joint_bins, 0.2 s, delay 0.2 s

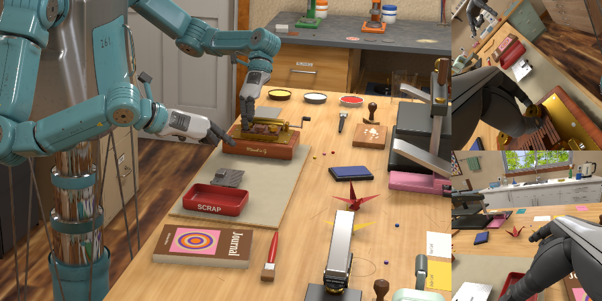R joints -2 33 11 120 64 -61 32, 438 -250 182, 15 74 -65, 99 -16 5, 72, tips 15 -12 123, 16 106 124, 6 44 75. L joints 42 33 -42 90 79 -79 -54, 445 138 93, 0 -1 -100, 0 100 -1, 12, tips 16 -27 125, 16 -65 126, 6 -44 72. Torso joints 425. Base. Camera 843 -1717 755, -22 90 -36, 97 25 2

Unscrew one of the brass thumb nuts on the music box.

128 128 128 128 128 128 128 190 128 128 128 128 128 128 128 128 128 128 128 128 128 128 128 128 44 119 126 128 137 130 128 128 128 128 128 128 128 128
